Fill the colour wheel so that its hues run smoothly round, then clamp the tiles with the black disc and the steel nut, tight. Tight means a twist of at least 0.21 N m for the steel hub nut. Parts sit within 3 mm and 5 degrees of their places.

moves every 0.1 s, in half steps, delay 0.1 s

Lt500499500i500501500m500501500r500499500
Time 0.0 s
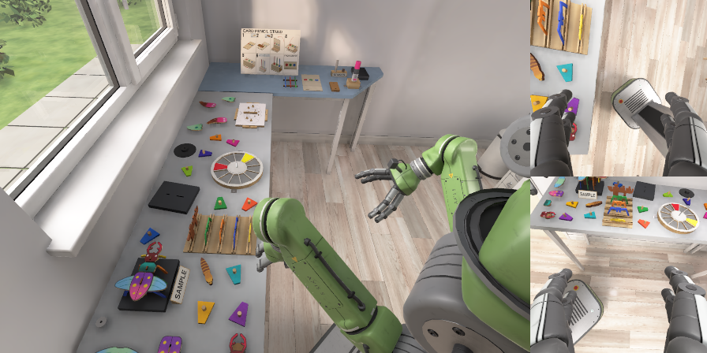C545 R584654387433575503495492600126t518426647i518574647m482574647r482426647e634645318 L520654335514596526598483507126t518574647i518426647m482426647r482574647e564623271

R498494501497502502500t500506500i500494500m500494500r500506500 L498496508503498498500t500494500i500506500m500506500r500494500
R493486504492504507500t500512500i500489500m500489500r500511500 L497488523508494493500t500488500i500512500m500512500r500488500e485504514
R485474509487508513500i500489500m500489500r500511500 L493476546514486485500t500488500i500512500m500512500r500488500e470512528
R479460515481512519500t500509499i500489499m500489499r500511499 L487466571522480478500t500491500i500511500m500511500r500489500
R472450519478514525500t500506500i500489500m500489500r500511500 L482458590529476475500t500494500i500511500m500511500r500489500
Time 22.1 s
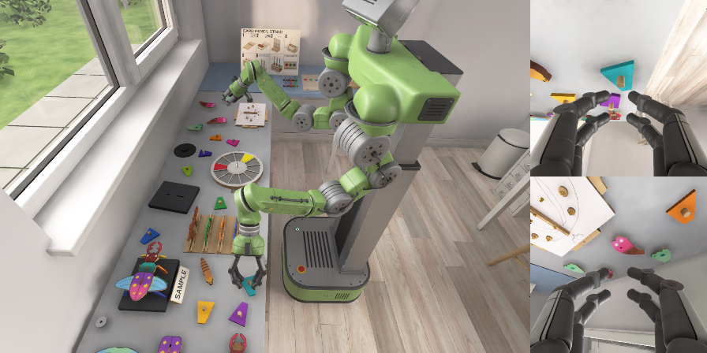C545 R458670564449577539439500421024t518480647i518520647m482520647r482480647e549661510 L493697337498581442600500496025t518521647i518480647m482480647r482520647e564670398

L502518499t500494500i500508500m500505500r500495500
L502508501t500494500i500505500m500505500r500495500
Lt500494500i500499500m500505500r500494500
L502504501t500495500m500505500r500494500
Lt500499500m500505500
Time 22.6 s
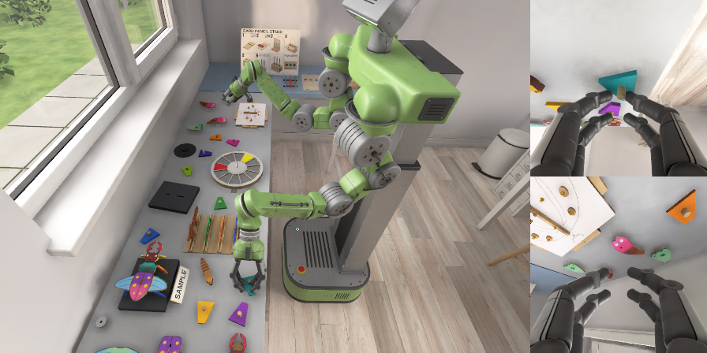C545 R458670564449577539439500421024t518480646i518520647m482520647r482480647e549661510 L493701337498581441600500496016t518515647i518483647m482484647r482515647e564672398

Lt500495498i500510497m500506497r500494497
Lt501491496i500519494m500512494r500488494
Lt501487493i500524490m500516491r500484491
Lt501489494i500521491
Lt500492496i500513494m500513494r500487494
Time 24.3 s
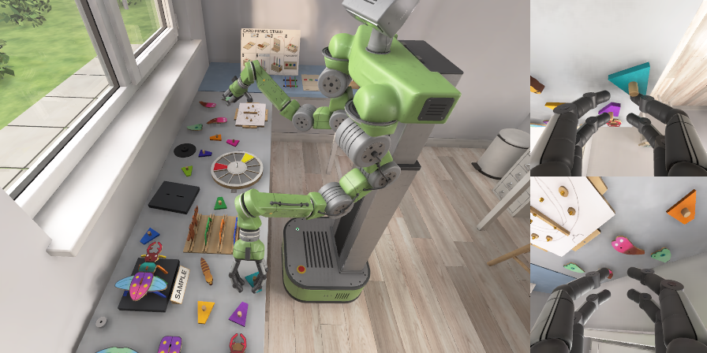C545 R458670564449577539439500421024t518480647i518520647m482520647r482480647e549661510 L493701337498581441600500496027t518524646i518480646m482480646r482520647e564672398

L502494499
L502480499t501500501
L501460502t500499500
L504442509499502502500t500497499
L505444518
L502498501
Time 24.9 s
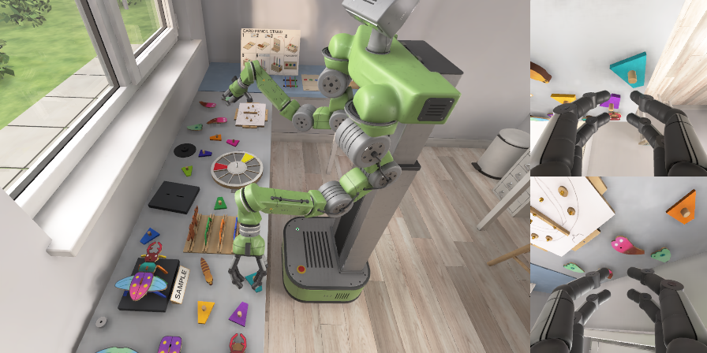C545 R458670564449577540439501421024t518480646i518520647m482520647r482480647e549661510 L493694338497581441600500495027t519523647i518480646m482480646r482520647e564670398

Lt500499500
hold
hold
hold
hold
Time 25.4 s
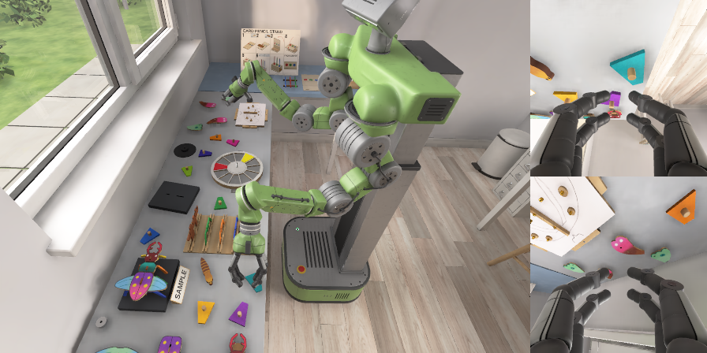C545 R458670564449577539439501421024t518480646i518520647m482520647r482480647e549661510 L493694338497581441600500495025t519521646i518480646m482480646r482520647e564670398

L502494501
L501490502
L501486502e496500499
L501486502e494502498
L503486505e496500499
L502488507e498498499
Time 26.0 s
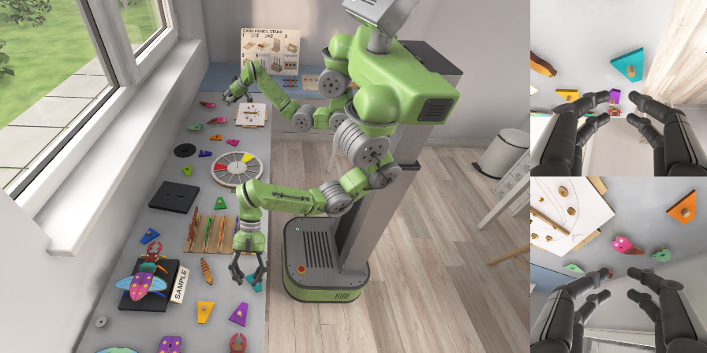C545 R458670564449577539439501421024t518480646i518520647m482520647r482480647e549662510 L493692339496581441600500495025t519521646i518480646m482480646r482520647e563670398

L504490509e500500500
Re500500500 L503490511500502500500e498504501
L503490511
L503490511
hold
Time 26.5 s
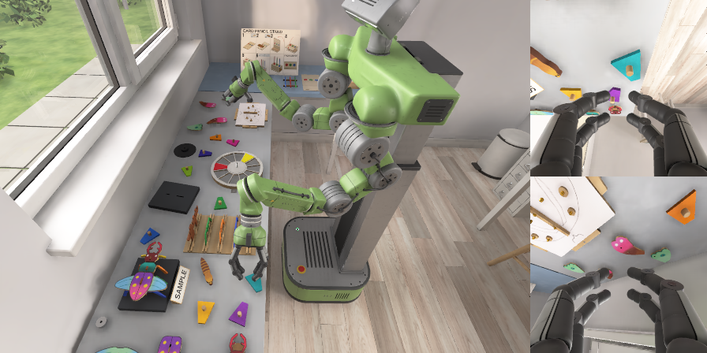C545 R458670564449577539439501421024t518480647i518520647m482520647r482480647e549662510 L493689341496581441600500493025t519521646i518480646m482480646r482520647e563670398

hold
hold
Re507490498 L507508496
L512520495
L517532492
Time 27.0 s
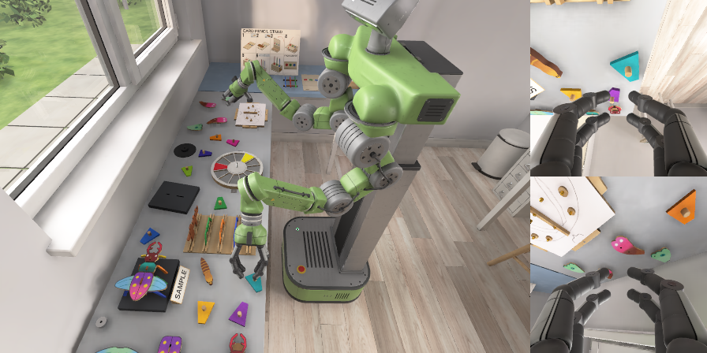C545 R458670564449577539439500421024t518480646i518520647m482520647r482480647e550661510 L494689342496581441600500493025t519521646i518480646m482480646r482520647e564670398

L517538492
L514536494500502500500
L509534496
L505528497
L502524501t500498500i500502500m500502500r500497500
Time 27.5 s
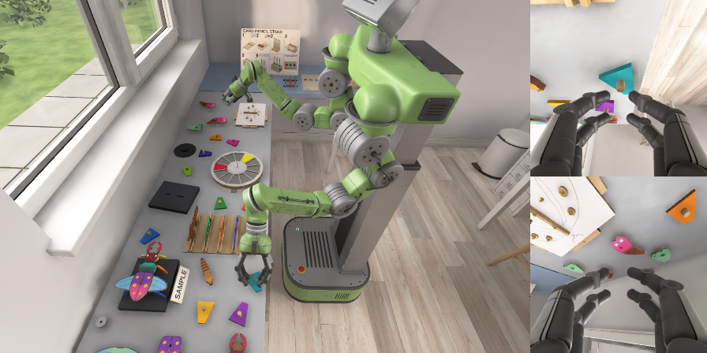C545 R458670564449577539439500421024t518480646i518520647m482520647r482480647e550660510 L497699340496581442600500493025t519521646i518480646m482480646r482520647e568674399

L502514501t500492500i500507500m500508500r500492500
L502506501t500490500i500509500m500510500r500495500
Lt500495500i500504500m500505500r500495500
Lt500495500i500499500m500505500r500495500
L502504499t500497499i500506498m500505498r500493498
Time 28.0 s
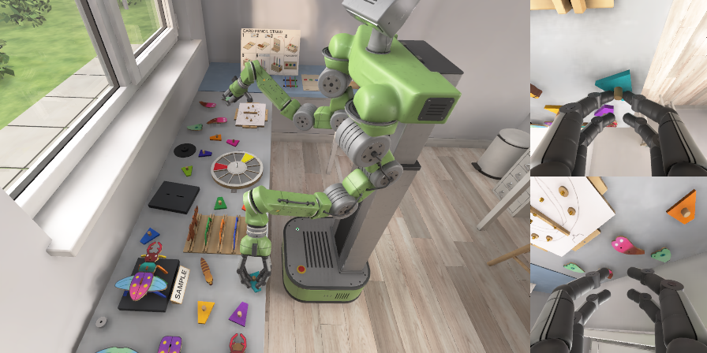C545 R458670564449577539439500421024t518480646i518520647m482520647r482480647e550660510 L497701340496581441600500493010t519513646i518486646m482488647r482514647e569675400

Lt500491496i500514494m500514494r500485494
Lt500487494i500522491m500519491r500481491
Li500519492
hold
hold
L502484501m500513494
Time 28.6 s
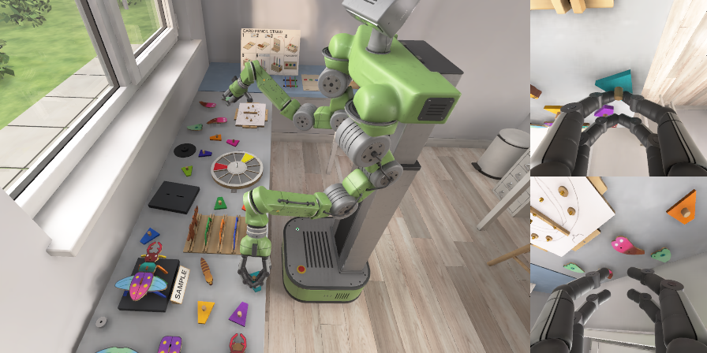C545 R458670564449577539439500421024t518480646i518520647m482520647r482480647e550660510 L497701340495581442600500493005t518510645i518489645m482495644r482506644e569675400

L500466500
L500444500t500491496i500514494m500510495r500490495
L499434502500502500500t500495498i500508497m500504498r500496498
L490432514500510500500t500496498i500506498m500502499r500498499e481482495
L478440525500518500500e480490496
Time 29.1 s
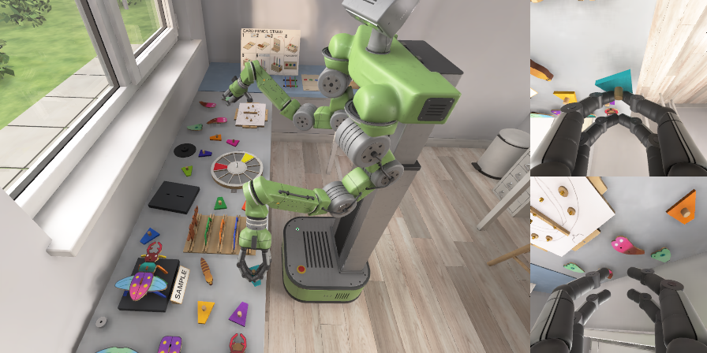C545 R458670564449577540439500421024t518480646i518520647m482520647r482480647e550660510 L496690341495581442600500491006t518510646i518489646m482494644r482506644e567672399

L470454531500524500500t500495498e486494498
L469470535500528500500i500507498e491494502
L502498501500500500500
hold
hold
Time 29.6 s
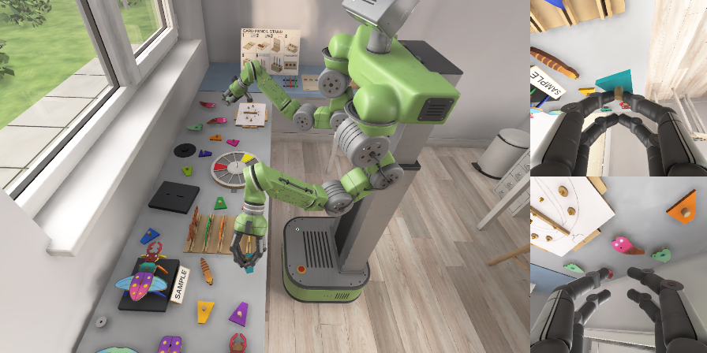C545 R458670564449577539439500421024t518480647i518520647m482520647r482480647e550660510 L492683345488581442598500480006t518511646i518488646m482494644r482507644e564670398

L502500499
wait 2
L499498502500502500500
L494496507500506500500
L491492510500508500500
L491492510500508500500
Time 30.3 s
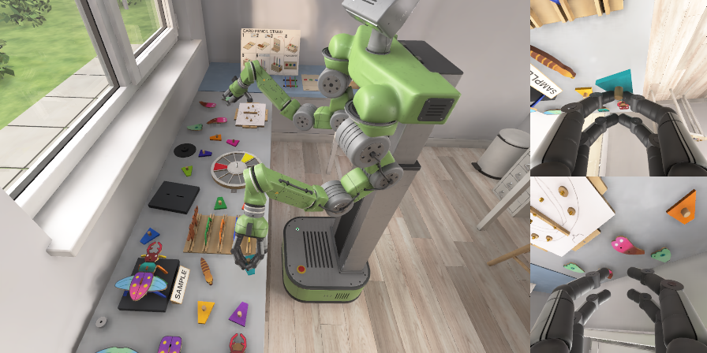C545 R458670564449577539439500421024t518480647i518520647m482520647r482480647e550660510 L492683345488581443598500479006t518511646i518488646m482494644r482507644e564670398

L493492510500508500500
L490494512500510500500
L490496514499512502500
L488496513499512502500
L487498515500512500500
